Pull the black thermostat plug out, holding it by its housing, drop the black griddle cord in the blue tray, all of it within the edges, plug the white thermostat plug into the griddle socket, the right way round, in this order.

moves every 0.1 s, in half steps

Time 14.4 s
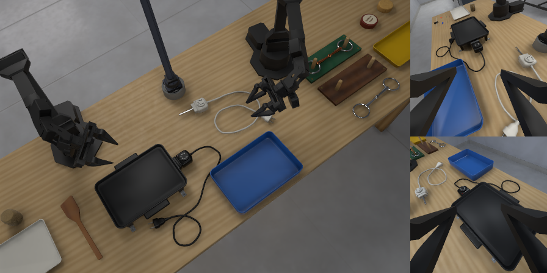C564 R410754362577563487484499401066 L525756399423558474484522596066

R502490499499500498500 L499486498496500501500
L492490496497498500500
L478496494499496498500
L460504487503492498500
R503490498 L443516480506488495500
L427528472510482493500
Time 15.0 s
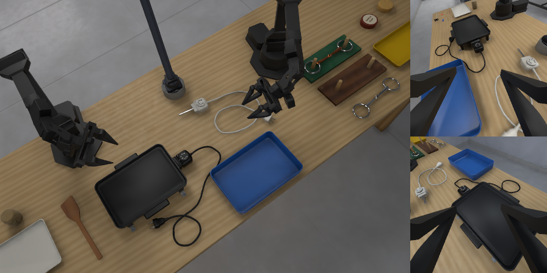C564 R410754362577563487484499401066 L520757397425560473480519596066

L409536465511478492500
L393538460513476490500
L383538460513476490500
L382538458512476489500
L383540457512476489500
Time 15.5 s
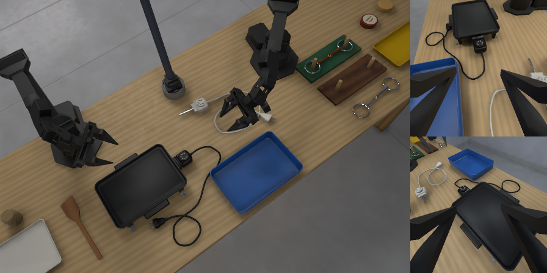C564 R410754362577563487484499401066 L500768391434569470464507593066

L387542455512476489500
L387542455512476489500
L392540456509478488500
L400540460506482491500
L414540462502488493500
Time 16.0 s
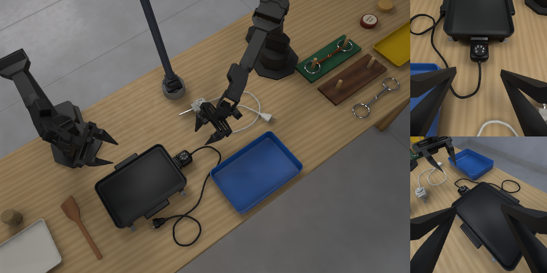C564 R410754362577563487484499401066 L481779385445577468449499586066

L431536464499492496500
L448528467499494498500
L463516470
L475502476
hold
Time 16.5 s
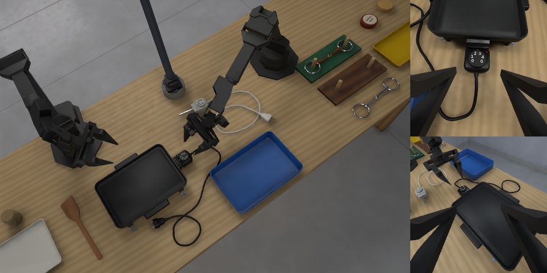C564 R410754362577563487484499401066 L469790380450581469445498583066

hold
hold
L491482492
L489486488
L485494484494498502500
L477504480
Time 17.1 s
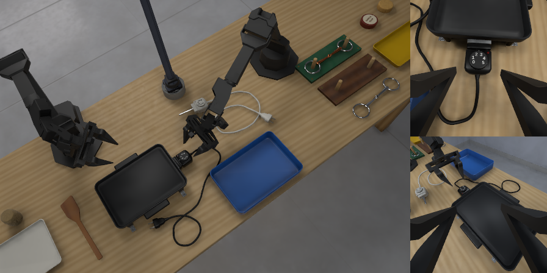C564 R410754362577563487484499401066 L469791379450581468445499583066

L472512476
L466520475
L464524472
L462524473
L462520476
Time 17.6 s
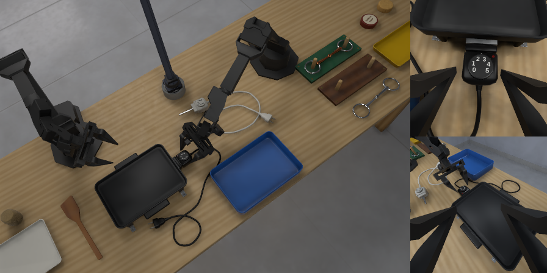C564 R410754362577563487484499401066 L464799375451581468444499583066

L464512479
L471504482
L479494486
hold
hold
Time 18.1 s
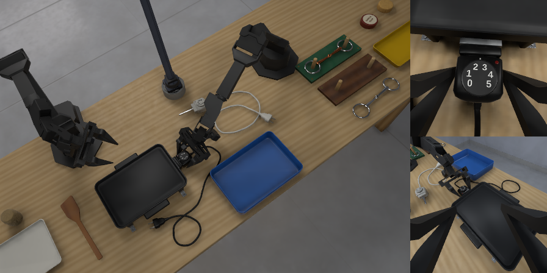C564 R410754362577563487484499401066 L461804373451581468444499583066

L490478490492498503460
L491478492492498503460
L490478493495500504460
L494478492495500504460
L494478492495500504490
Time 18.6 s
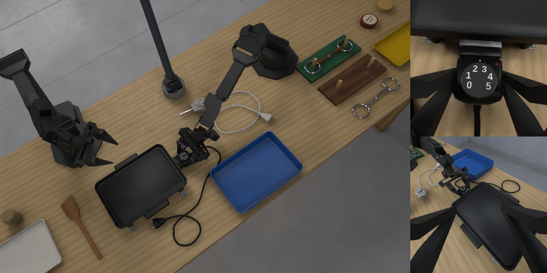C564 R410754362577563487484499401066 L460804373451581467444500583054

L494478492495500504490
L494478492495500504490
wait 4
L512472486497496502500
L531470482
L548472477499492498500
L562478473500492497500
L568478474
L570480473500492497500
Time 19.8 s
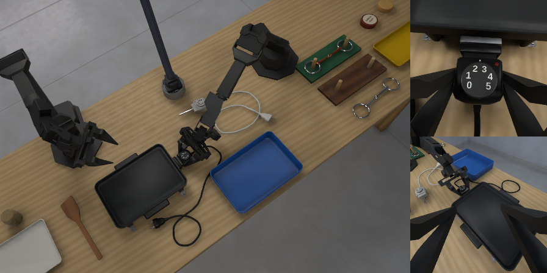C564 R410754362577563487484499401066 L462804374451581467444500583054

L569480476
L572478479
L571478482
L569476486497492500500
L564474489496492501500
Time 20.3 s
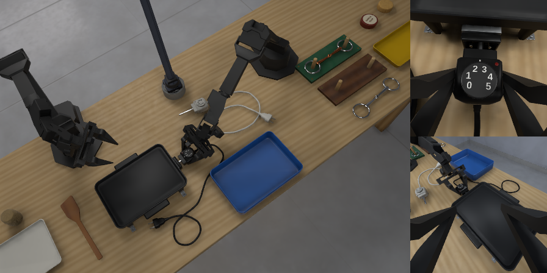C564 R410754362577563487484499401066 L465804376452581468444500583054

L562472493
L560472497494492502500
L558470501495494504500
L554468505
L552460509493494508500
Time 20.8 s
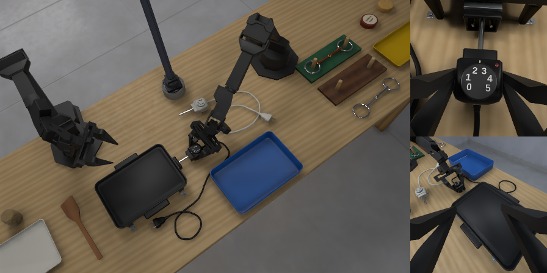C564 R410754362577563487484499401066 L472805381452582468445501583054

L553454518
L551448525490494510500
L539428529
L525416524492498509500
L516420511
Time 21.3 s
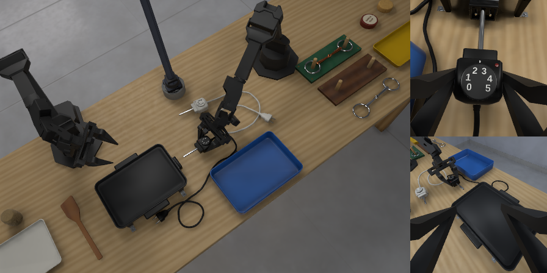C564 R410754362577563487484499401066 L481801387451580466444501583054

hold
hold
hold
L498450491492496506500
L497434490490494510500
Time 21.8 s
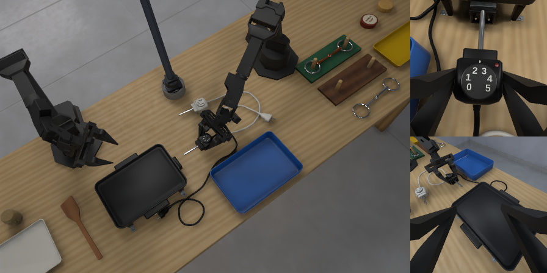C564 R410754362577563487484499401066 L482798388451580466443500582054

L493412488485492514500
L488396487483490518500
L482380483481486522500
L478368484479486526500
L476348481476486528500
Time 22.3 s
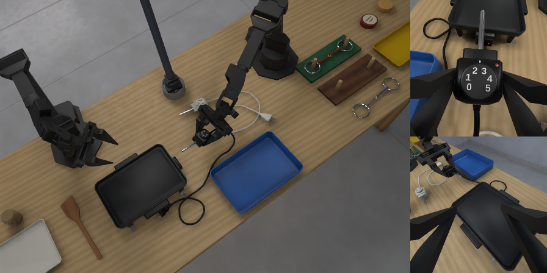C564 R410754362577563487484499401066 L480784386446572457437500578054

L474330475473488530500
L473316470469490533500
L472310469469494533500
L474308472469496533500
L478308474471500534500
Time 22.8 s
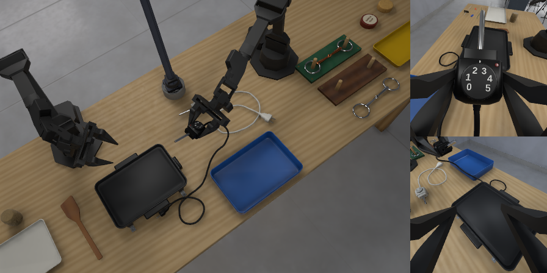C564 R410754362577563487484499401066 L475759381438556445433498574054

L482308476471502532500
L488310474471506532500
L490310470473506530500
L488310471471506532500
L488308471473506530500
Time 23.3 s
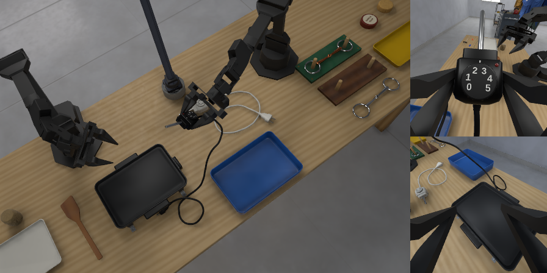C564 R410754362577563487484499401066 L472733376428538441436498577054

L485314474474508529500
L487324472476508528500
L488332471476508528500
L491334472476506528500
L492336476476506528500
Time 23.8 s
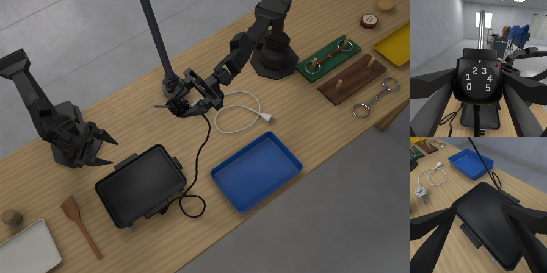C564 R410754362577563487484499401066 L468701369420514442441498581054

L498336484476504528500
L507336492474502529500
L518334501473498528500
L529334508472496529500
L542342516472492529500
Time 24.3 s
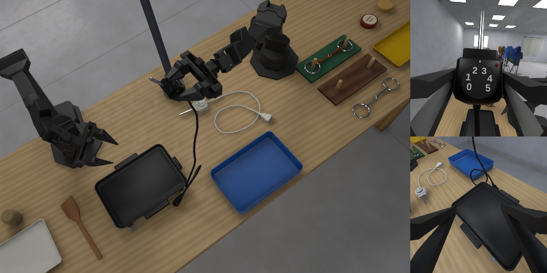C564 R410754362577563487484499401066 L468673366419492442441499581054

L550352520472490529500
L558362524473486528500
L563372528475486526500
L564386529476486525500
L569392533478486524500
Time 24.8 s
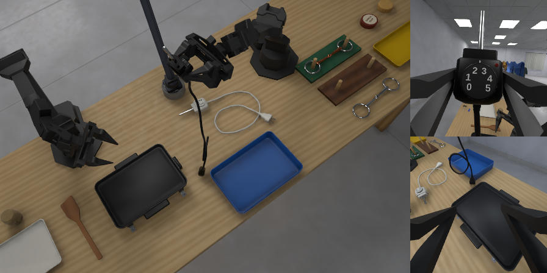C564 R410754362577563487484499401066 L476656366427473438435499576054

L574390539477488522500
L577388547477488520500
L576396545478490517500
L573402545480490517500
L569408546479492516500
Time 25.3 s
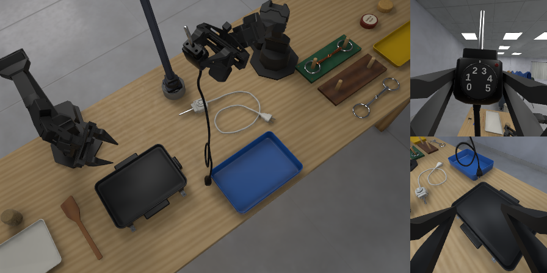C564 R410754362577563487484499401066 L486645367434461435430499572054

L567408550481492514500
L560416550482494513500
L553424548484494512500
L546428548486496511500
L539436546487496510500
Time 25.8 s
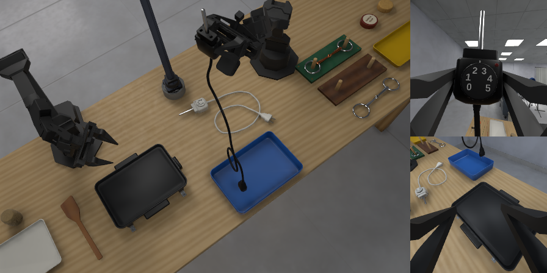C564 R410754362577563487484499401066 L493639369438455435428499569054

hold
hold
hold
hold
hold
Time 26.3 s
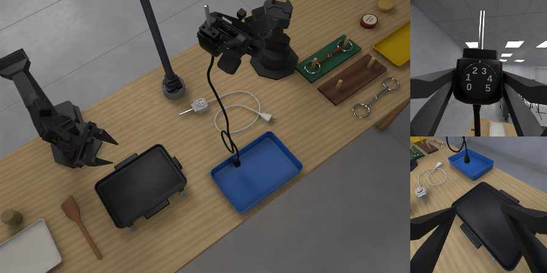C564 R410754362577563487484499401066 L494637370439454436428498569054

hold
hold
hold
hold
hold
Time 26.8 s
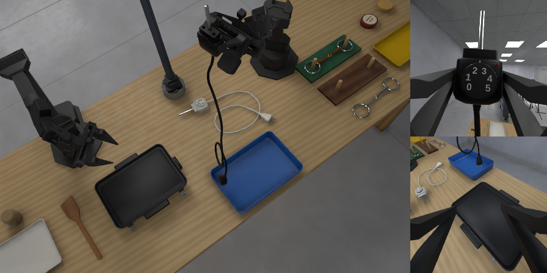C564 R410754362577563487484499401066 L495637370439454436428498569054

hold
hold
hold
hold
hold
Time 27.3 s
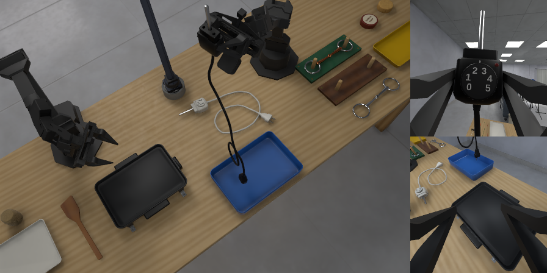C564 R410754362577563487484499401066 L495637370439454436428498569054

hold
hold
hold
hold
hold
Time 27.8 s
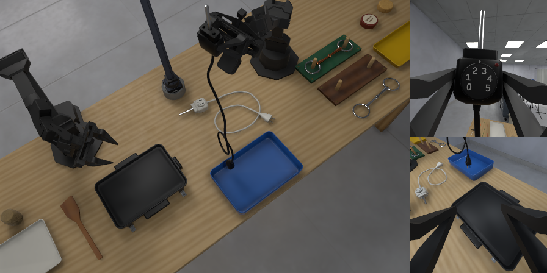C564 R410754362577563487484499401066 L495637370439454435428498569054

hold
hold
hold
hold
hold
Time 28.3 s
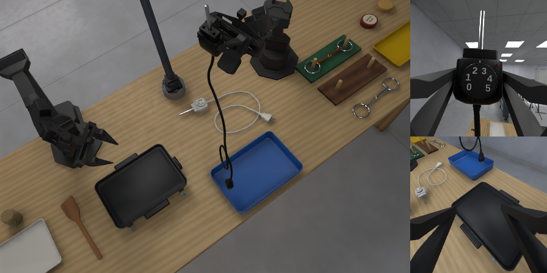C564 R410754362577563487484499401066 L495637370439454435428498569054

hold
hold
hold
hold
hold
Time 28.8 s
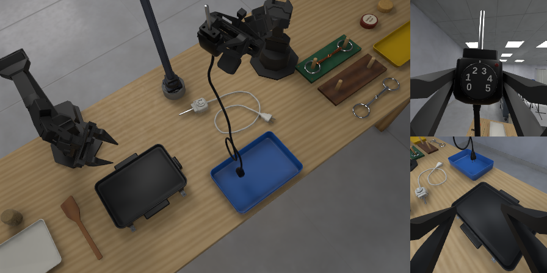C564 R410754362577563487484499401066 L495637370439454435428498569054

hold
hold
hold
hold
hold
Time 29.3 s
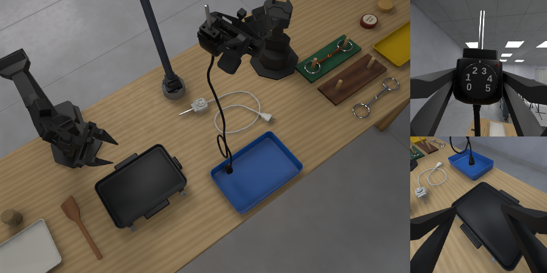C564 R410754362577563487484499401066 L495637370439454435428498569054

hold
hold
hold
hold
hold
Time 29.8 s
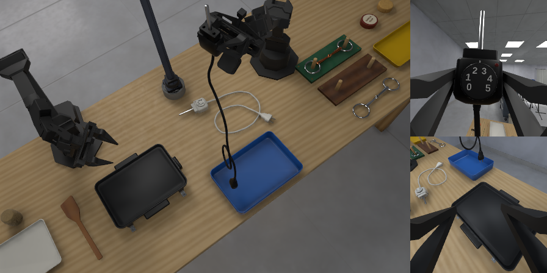C564 R410754362577563487484499401066 L495637370439454435428498569054

hold
hold
hold
hold
hold
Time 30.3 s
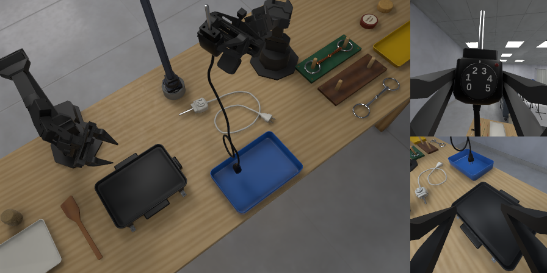C564 R410754362577563487484499401066 L495637370439454435428498569054

hold
hold
hold
hold
hold
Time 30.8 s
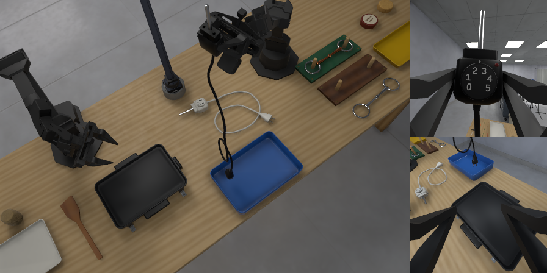C564 R410754362577563487484499401066 L495637370439454435428498569054

hold
hold
hold
hold
hold
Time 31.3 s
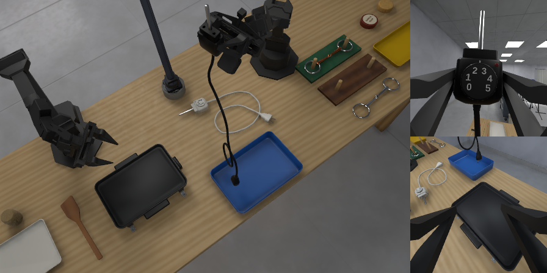C564 R410754362577563487484499401066 L495637370439454435428498569054

hold
hold
hold
hold
hold
